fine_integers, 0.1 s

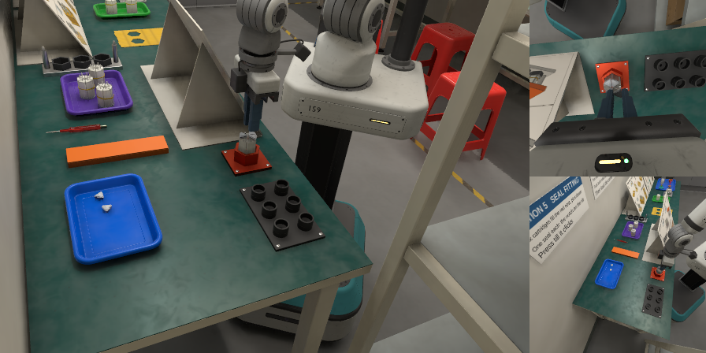R 366 -155 107, 0 0 -100, 81 59 0, 14. Camera 1114 -19 579, -77 -10 -62, -20 97 10
36562,-15466,10742,14265,27962,2,1399

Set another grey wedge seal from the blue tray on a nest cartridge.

36634,-15508,10314,14276,27962,3,1050
